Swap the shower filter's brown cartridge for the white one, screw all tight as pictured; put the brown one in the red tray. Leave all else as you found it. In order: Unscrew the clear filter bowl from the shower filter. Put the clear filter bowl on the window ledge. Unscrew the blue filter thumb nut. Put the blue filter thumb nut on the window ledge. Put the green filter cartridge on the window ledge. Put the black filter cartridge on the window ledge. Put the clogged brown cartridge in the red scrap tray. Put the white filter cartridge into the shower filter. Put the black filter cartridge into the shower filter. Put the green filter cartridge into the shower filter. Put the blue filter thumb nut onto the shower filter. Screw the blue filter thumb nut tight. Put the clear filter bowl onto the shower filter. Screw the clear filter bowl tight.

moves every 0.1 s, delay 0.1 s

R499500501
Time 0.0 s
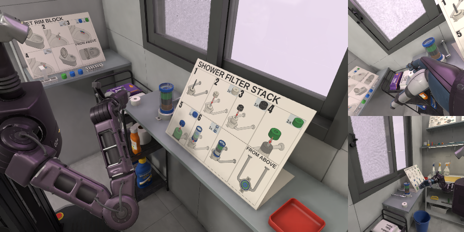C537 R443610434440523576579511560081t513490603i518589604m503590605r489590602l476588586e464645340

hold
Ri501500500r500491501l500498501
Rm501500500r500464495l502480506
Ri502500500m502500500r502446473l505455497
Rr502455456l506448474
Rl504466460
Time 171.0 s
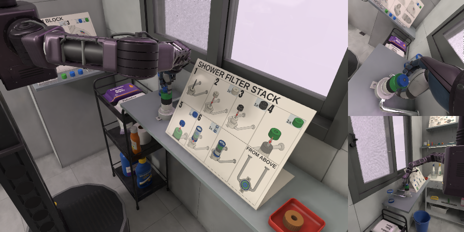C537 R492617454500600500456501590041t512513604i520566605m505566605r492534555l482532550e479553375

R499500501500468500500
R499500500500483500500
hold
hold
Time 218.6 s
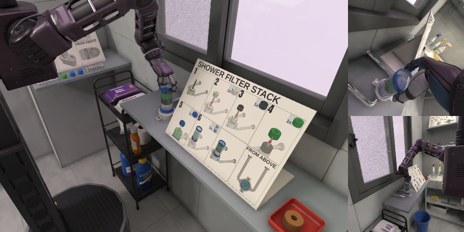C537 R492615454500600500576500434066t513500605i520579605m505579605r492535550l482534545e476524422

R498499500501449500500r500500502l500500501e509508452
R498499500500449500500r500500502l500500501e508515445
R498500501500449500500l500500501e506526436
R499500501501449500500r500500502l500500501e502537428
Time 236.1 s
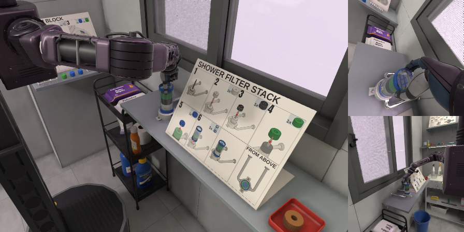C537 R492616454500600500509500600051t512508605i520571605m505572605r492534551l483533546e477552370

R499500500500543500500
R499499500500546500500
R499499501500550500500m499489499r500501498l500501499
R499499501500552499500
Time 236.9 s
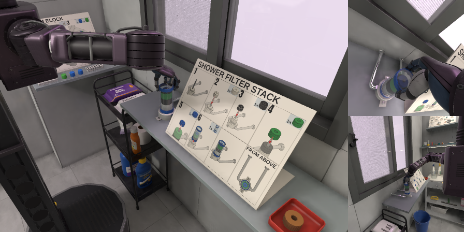C537 R492616455499600502599501514051t511508605i520571605m504572605r492535548l482534544e483553385

R499499499498547499500e493451565
R499499499498551499500e489467561
R499498499498548500500e489479548
R499498499498541500500t508518498m500489498r500501500e490488536
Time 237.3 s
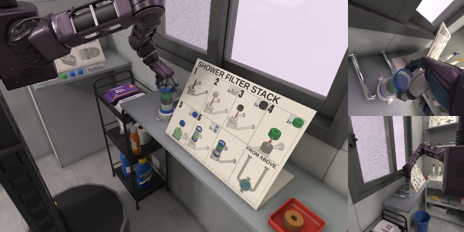C537 R492616455500600501587501450050t508508604i522571605m505572606r491535547l482535543e481532411

R498498499499526500500
Rt514518499i497491500
Rt517518499
R499498501499502499500t518518499m498490498
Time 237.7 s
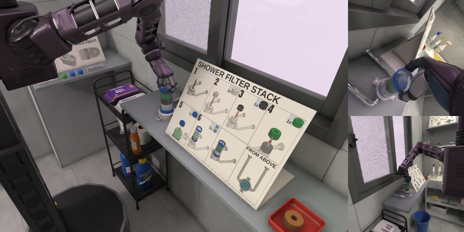C537 R492616454499600501568501427049t504509604i522570605m506571606r491536547l482535543e478529420

hold
R499498501500502500500
Rt518519498i496490499
Rt513516499i496492499m499491498
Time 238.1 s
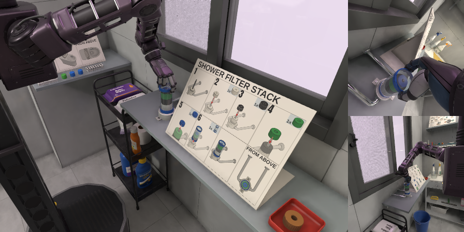C537 R492616454500600500568501427050t505509604i522570606m505571606r491536547l482535543e478529421

Rt506506501i498497500m500496500e498496504
Rt500499500i500501500m501501500
R499499501500501499500t500497500i501503500m501503500e496493506
Rt500496500i501505500m501505500e495493506
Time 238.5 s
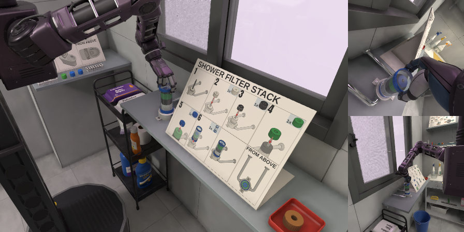C537 R492616454500600501568501426052t504507604i522572606m505572606r491536547l482535543e478528421

R498499500500500500500t504486500i500514500m500514500r500498502l500500501
R499498500499499500500t506483498i499514499m500517499r500499503l500498505
R499488500499491500500t507487499i498509499m499512499r500498506l500499504
R499474500500481500500i498504498l500499502
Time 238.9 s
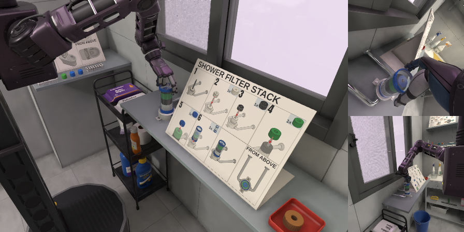C537 R492615454500600500569500428081t508493604i522586605m506587606r491535549l482534546e477526423

R497467494504474498500t503498500m500501500r500500503l501499502
R494468486508471495500r500500502l501499502
R492474480511469495500r500500502e500496427
R492481478512468496500e501519411
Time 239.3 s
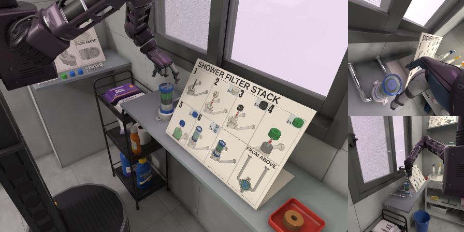C537 R491603451503600508591500459081t512489603i520586605m505590605r491534554l482532548e475517408

R492485478513467497500r500500501l500500501e495541398
R492486477514468498500e481561394
R492486477512472499500e470574405
R492489478509477500500e465577429
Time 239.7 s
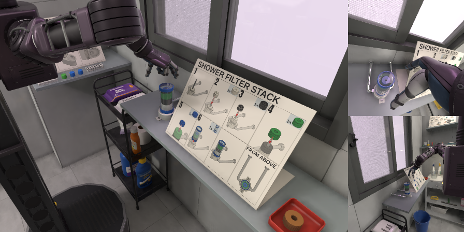C537 R488596442498596528600500505081t512489603i520586605m506590605r491534555l482532549e472532368

R494494486506486501500e473555460
R498498495502494501500
hold
hold
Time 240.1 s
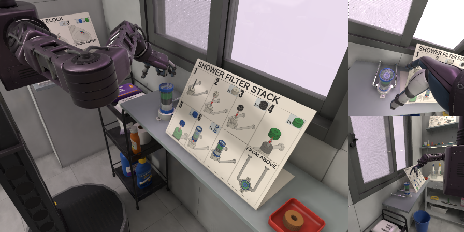C537 R486593437492594534597500523081t512489603i520586605m506590605r491534555l482532550e462553349

hold
hold
hold
hold
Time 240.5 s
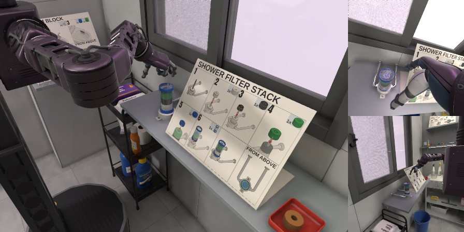C537 R486593437492594533597500523081t512489603i520586605m506590605r491534555l482532550e462553349

hold
hold
R499500501
hold
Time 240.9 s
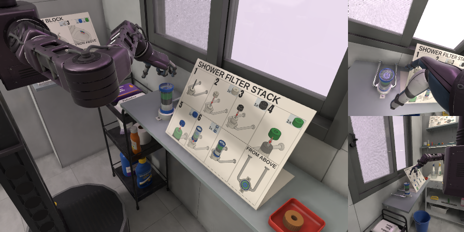C537 R486593437492594533597500523081t512489603i520586605m506590605r491534555l482532550e462553349

hold
hold
hold
hold
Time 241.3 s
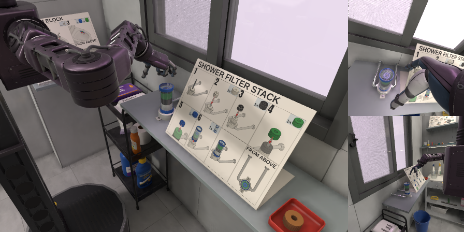C537 R486593437492594533597500523081t512489603i520586605m506590605r491534555l482532550e462553349

done
